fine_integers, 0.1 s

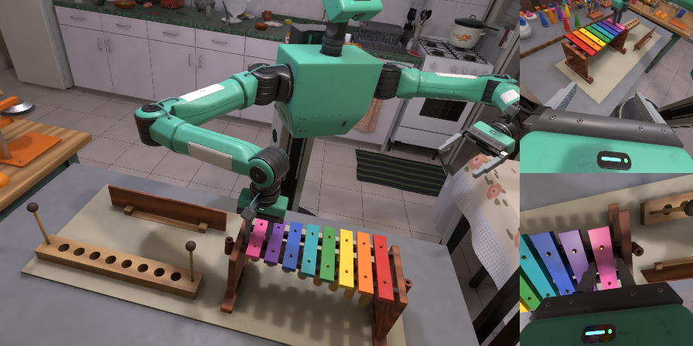R 559 -389 206, 1 -1 -100, -49 -87 1, 39. L 544 186 358, 6 -81 -59, -100 -7 0, 110. Base. Camera 1070 -603 811, -75 29 -60, 29 95 10
55931,-38881,20605,30285,-7936,141,3920,54411,18645,35773,17223,-16008,8779,11000,0,0,0

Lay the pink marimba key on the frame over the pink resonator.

55944,-38833,21106,30310,-7869,134,4621,54413,18646,35774,17230,-16011,8771,11000,2,9,3
